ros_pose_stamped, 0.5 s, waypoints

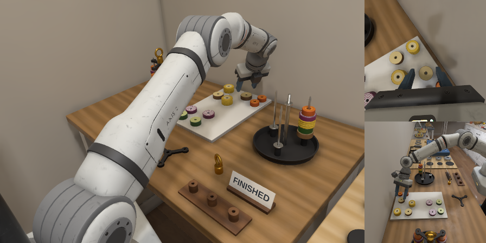R 747 413 925, 14 48 -87, 96 -29 0, 54. Base. Camera 72 -319 1393, 39 76 -52, 85 -52 -11
pose: {position: {x: 0.7468, y: 0.4131, z: 0.9251}, orientation: {x: -0.776, y: -0.576, z: -0.206, w: 0.154}}
gripper: {position: 0.0544}
base: {forward: 0.0000, left: 0.0000, turn_left: 0.000}

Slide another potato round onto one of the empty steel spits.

pose: {position: {x: 0.7468, y: 0.4131, z: 0.8911}, orientation: {x: -0.776, y: -0.576, z: -0.206, w: 0.154}}
gripper: {position: 0.0466}
base: {forward: -0.0002, left: 0.0000, turn_left: 0.000}
